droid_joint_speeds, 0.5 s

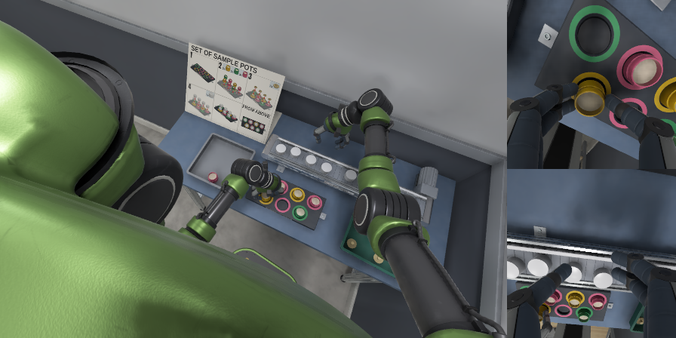R joints -20 41 46 40 -88 88, 636 58 151, 0 0 -100, 35 -94 0, 50, tips 0 -34 145, 12 33 147, -12 33 147. L joints -1 -20 108 35 -65 117, 368 159 44, 0 0 -100, 57 -82 0, 32, tips 0 24 145, 12 -24 146, -12 -25 146. Torso joints 824. Base. Camera 85 34 928, 36 23 -91, 55 -84 0

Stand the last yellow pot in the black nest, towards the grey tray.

[0.00, 0.00, 0.00, 0.00, 0.00, 0.00, 0.60, 0.000, 0.000, 0.000, 0.000, 0.000, 0.000, 0.000, 0.000, 0.000, 0.00, 0.00, -0.04, 0.01, 0.03, -0.02, 0.87, 0.000, 0.000, 0.000, 0.000, 0.000, 0.000, 0.000, 0.000, 0.000, 0.000, 0.000, 0.000, 0.000]
